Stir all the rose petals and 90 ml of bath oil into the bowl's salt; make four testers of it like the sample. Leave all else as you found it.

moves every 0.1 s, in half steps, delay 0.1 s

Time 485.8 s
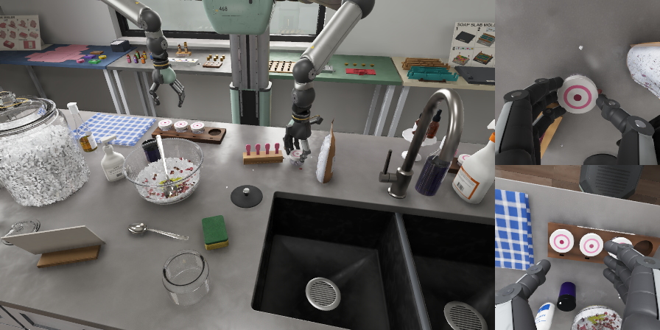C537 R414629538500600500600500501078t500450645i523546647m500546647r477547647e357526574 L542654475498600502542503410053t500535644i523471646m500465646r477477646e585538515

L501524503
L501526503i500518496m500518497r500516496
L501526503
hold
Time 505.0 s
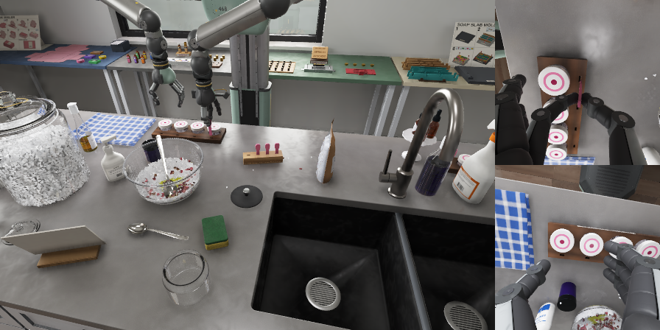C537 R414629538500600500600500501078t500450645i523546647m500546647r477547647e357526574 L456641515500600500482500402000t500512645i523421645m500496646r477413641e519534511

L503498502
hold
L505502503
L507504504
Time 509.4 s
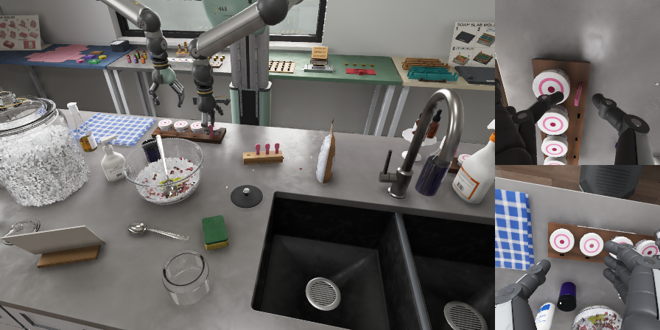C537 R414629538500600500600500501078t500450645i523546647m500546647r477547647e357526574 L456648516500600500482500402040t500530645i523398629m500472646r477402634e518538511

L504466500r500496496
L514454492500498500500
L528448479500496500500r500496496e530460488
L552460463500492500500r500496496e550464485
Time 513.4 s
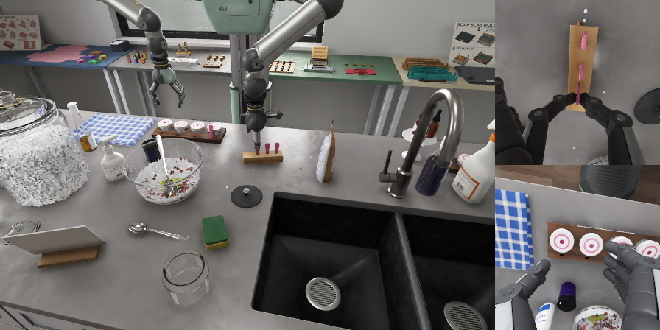C537 R414629538500600500600500501078t500450645i523546647m500546647r477547647e357526574 L504647479500600500509500400000t500510644i523402633m500493646r477406637e559534507

R499498502500502500500 Lt500492497i500506505r500503502
R482494499500512500500 L503492502i500507505r500503502
R459488495500522500500 L502486501i500507505e494486499
R433482491500530500500 L501474503i500506504r500503502e498480499
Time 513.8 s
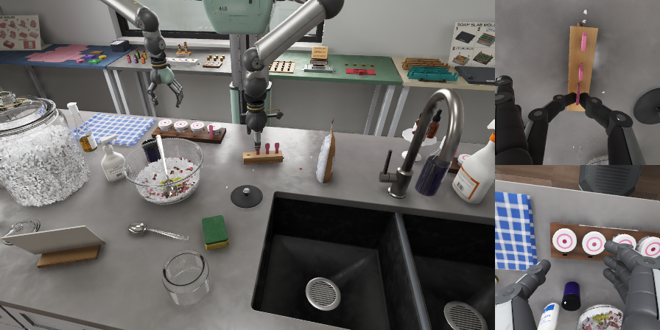C537 R409628537500600500600500493078t500450645i523546647m500546647r477547647e355525577 L504646479500600500509500400000t500510645i523409639m500493646r477410639e559533507

R416480490500532500500 L500460504i500506503r500503502
R408480490500530500500 L501442503
R408480488500526500500 L500426500
R409478486499524502500 L494416506500502500500i500505502
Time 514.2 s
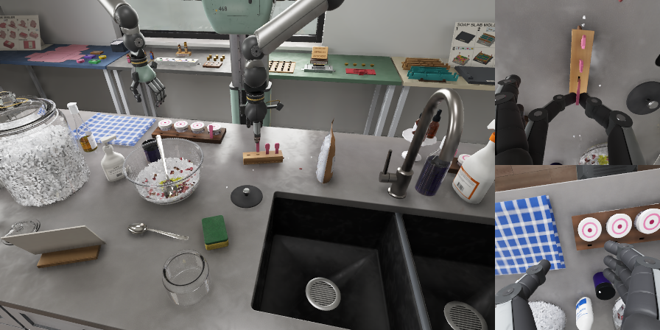C537 R389624534501600500596499470078t500450645i523546647m500546647r477547647e350526591 L504634479500600500509500400000t500510645i523416642m500493646r477412641e561526507

R410480487499524502500 L483414513501504498500i500506503
R417482488500522500500e494496522 L463424524501506498500
R423484490500520500500e498494511 L441438537500508500500
R442488492499514502500e500496504 L426454547500508500500
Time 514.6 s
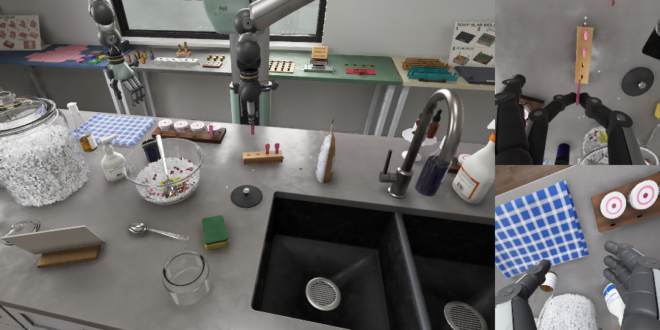C537 R370620531501600500589499455078t500450645i523546647m500546647r477547647e348525597 L495618484500600500504500400000t500510645i523421645m500493646r477413641e558517508

R465492496499508502500e501500498 L420470550500508500500
R487494499e501496498 L416484553500510500500
R499496502e501496494 L415494554500510500500e417500503
L417498556500508500500e418500505
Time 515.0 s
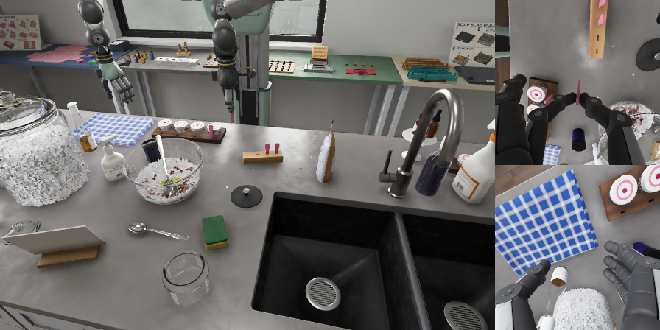C537 R365620530500600500587500452078t500450645i523546647m500546647r477547647e348525599 L476614496501600500497500400000t500510645i523422645m500493646r477413641e542515508

L415498554499508502500e416504509
L415504554499508502500e416508513
L416508553501508503500
L422520550502510501500
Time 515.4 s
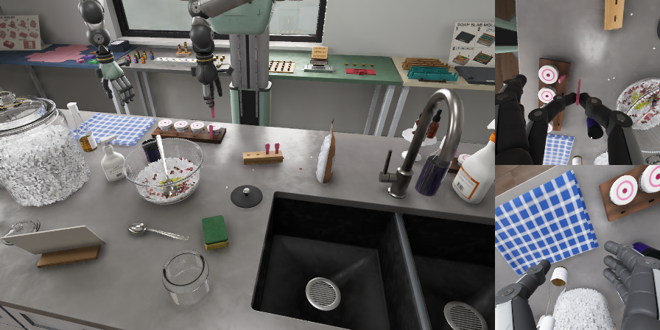C537 R365620530500600500588500452078t500451645i523546647m500546647r477547647e348525598 L457615507500600500491500400000t500510645i523422645m500493646r477413641e525516511

L429536546500510500500
L439554541499508502500
L443568538499506502500
L457572530500506500500
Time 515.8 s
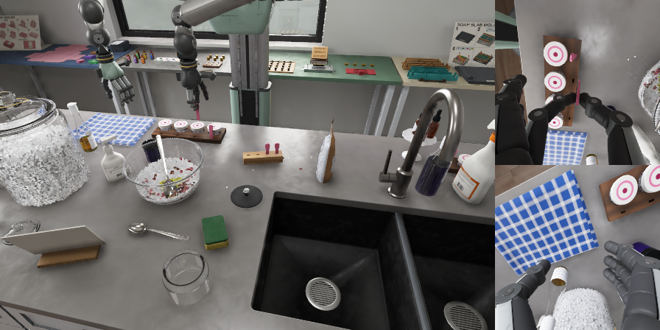C537 R365620530500600500587500452078t500450645i523546647m500546647r477547647e348525598 L442626516501600500485500401000t500510645i523422645m500493646r477413641e508525516

L472566521
L487552511499502502500
L500534504
L503516502
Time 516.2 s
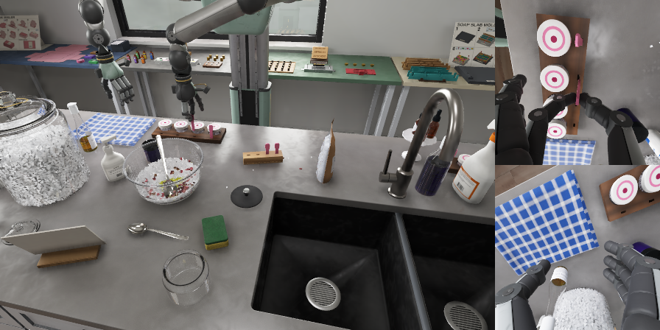C537 R365620530500600500587500452078t500450645i523546647m500546647r477547647e348525598 L437638518501600500483500401000t500510645i523422645m500493646r477413641e502533519

L503504502
hold
hold
hold
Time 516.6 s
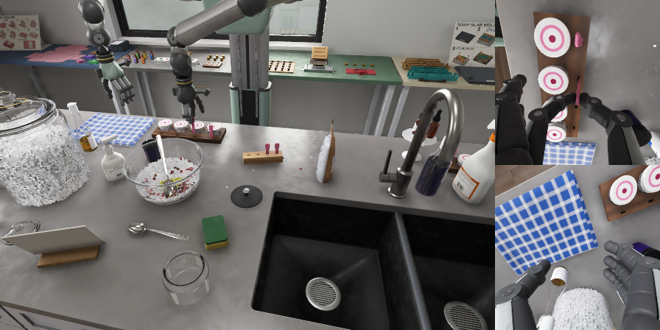C537 R365620530500600500588500452078t500450645i523546647m500546647r477547647e348525598 L437639518501600500483500401000t500510645i523422645m500493646r477413641e502533519

hold
R506496501
hold
R506498501
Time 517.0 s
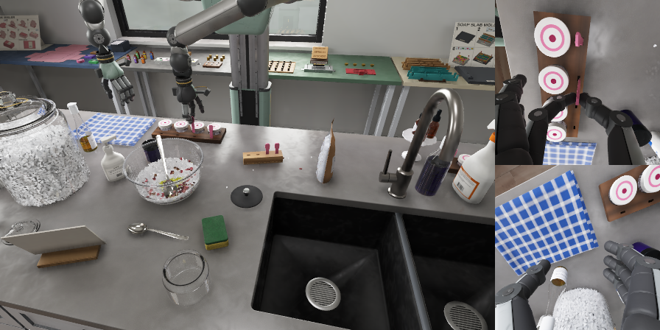C537 R366619530500600500587500452078t500450645i523546647m500546647r477547647e348525598 L437639518501600500483500401000t500510645i523422645m500493646r477413641e502533519

hold
hold
hold
L501498503
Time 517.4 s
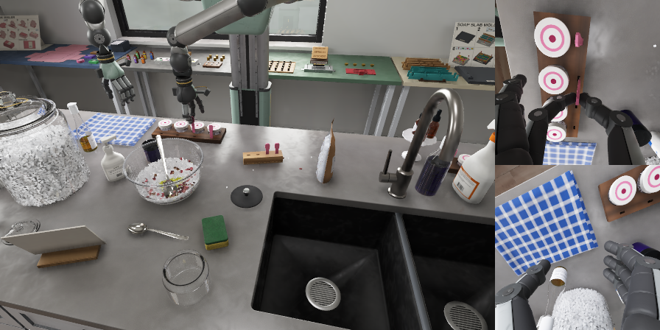C537 R366620530500600500588500452078t500451645i523546647m500546647r477547647e348525598 L437639518501600500483500401000t500510645i523422645m500493646r477413641e502533519

L497500505
L492500507
L486500508
L482502508
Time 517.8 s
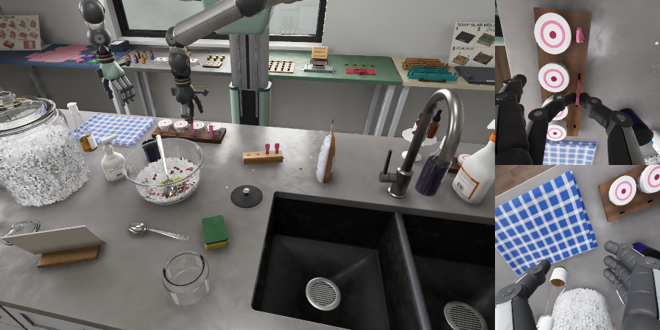C537 R366620530500600500588500452078t500450645i523546647m500546647r477547647e348525598 L435639519501600500483500401000t500510645i523422645m500493646r477413641e500534520

L481502509
L481500509
L481500509
L482502508
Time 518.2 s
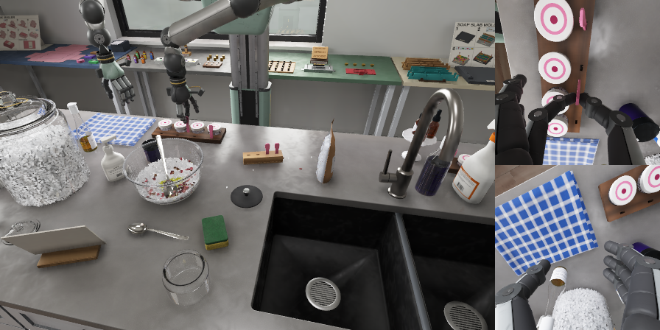C537 R366620530500600500587500452078t500451645i523546647m500546647r477547647e348525598 L430640521501600500483500401000t500510645i523422645m500493646r477413641e495535523

L483504509
L490506506
L498506503
hold
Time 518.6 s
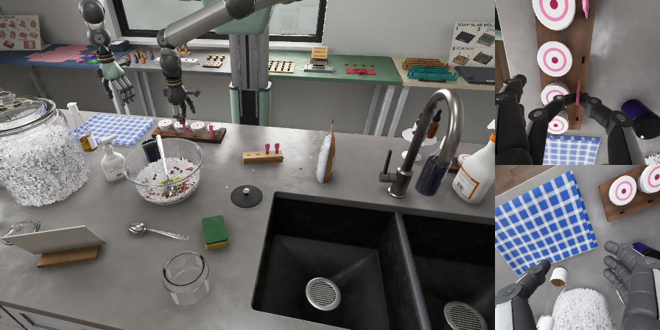C537 R366620530500600500588500452078t500451645i523546647m500546647r477547647e348525598 L427642521501600500483500401000t500510645i523422645m500493646r477413641e493537525

L503500502
hold
hold
L499492502
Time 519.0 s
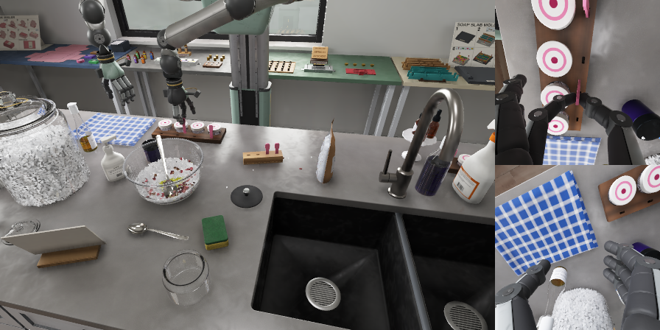C537 R366620530500600500588500452078t500450645i523546647m500546647r477547647e348525598 L427642521501600500483500401000t500510645i523422645m500493646r477413641e493537525

L495488501
L485486503
L473486503499500502500e483544518
L472488504e495592520
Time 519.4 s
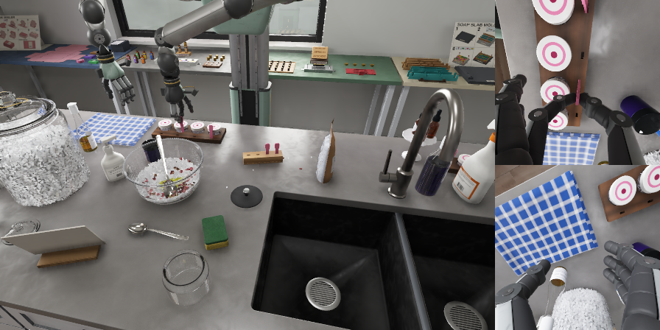C537 R366619530500600500588500452078t500450645i523546647m500546647r477547647e348525598 L422639521500600499483499401000t500510645i523422645m500493646r477413641e490540527

L495498501e497584517
L507502500501500498500e500540512
Le496508507
R503496502
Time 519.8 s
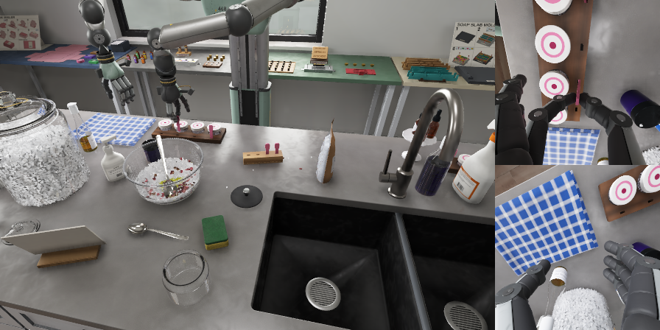C537 R366620530500600500588500452078t500451645i523546647m500546647r477547647e348525598 L422640521501600500483500401000t500510645i523422645m500493646r477413641e491551529

hold
hold
L511498502
L522496499e515492486
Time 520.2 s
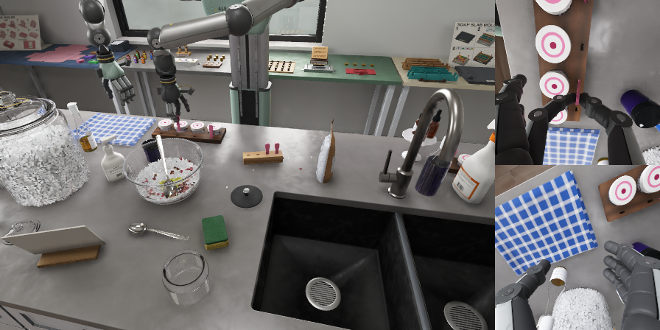C537 R366619530500600500588500452078t500450645i523546647m500546647r477547647e348525598 L422640521501600500483500401000t500510645i523422645m500493646r477413641e491551529

L541496494e533486471
L553496492e542482464
L558496492e546480464
L556496491e541480469
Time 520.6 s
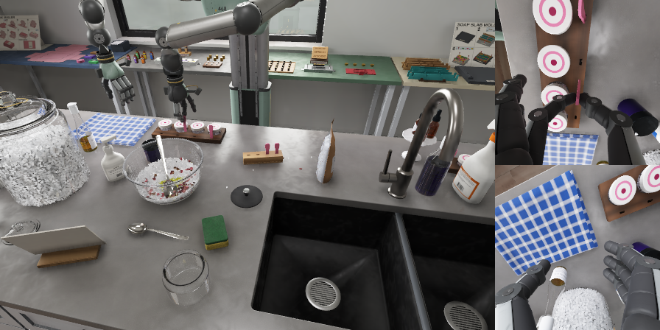C537 R366619530500600500588500452078t500450645i523546647m500546647r477547647e348524598 L432639520500600500483500401000t500510645i523422645m500493646r477413641e501547521

L541496494e533482480
L527496497e519486488
L513498501e509494496
Le502500501
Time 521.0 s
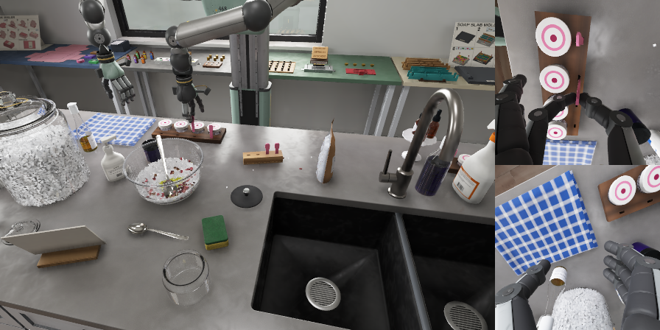C537 R366620530500600500587500452078t500450645i523546647m500546647r477547647e348525598 L438639518500600500483500401000t500510645i523422645m500493646r477413641e506544517

hold
L503498502
hold
L503500502
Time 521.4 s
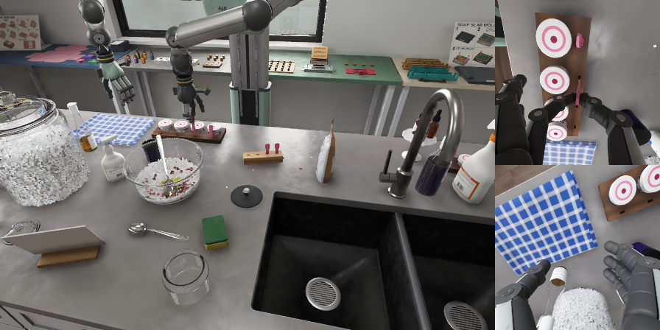C537 R366619530500600500587500452078t500451645i523546647m500546647r477547647e348524598 L438639518500600500483500401000t500510645i523422645m500493646r477413641e506544517

L506504501e497492501
L508510502e497488501
L509510501e497494501
L504508500e496500502
